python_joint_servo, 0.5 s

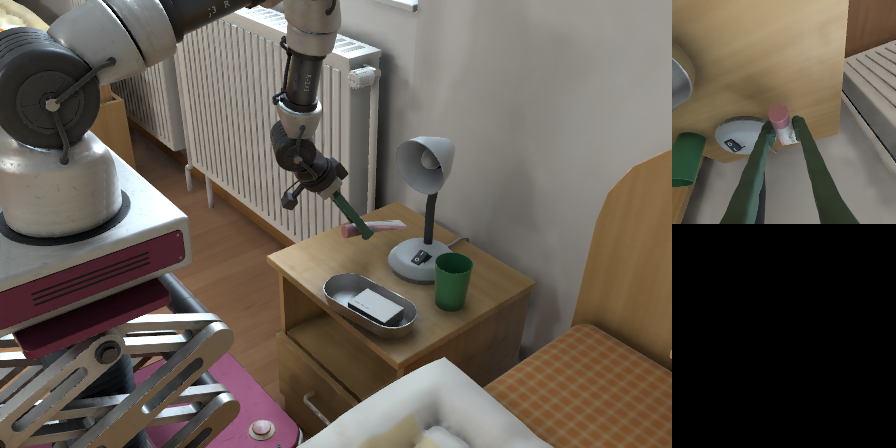R joints 4 68 14 115 26 -40 -19, 587 39 505, 55 -8 -83, 15 99 1, 26. Torso joints 26. Camera -161 -834 1232, 52 67 -53, 79 -62 0
arm.servo_j([0.069, 1.182, 0.248, 2.000, 0.449, -0.701, -0.330])
arm.gripper.move(0.026)
torso.move(0.026)

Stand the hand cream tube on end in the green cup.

arm.servo_j([-0.121, 0.950, -0.032, 2.004, 1.036, -0.183, -0.448])
arm.gripper.move(0.018)
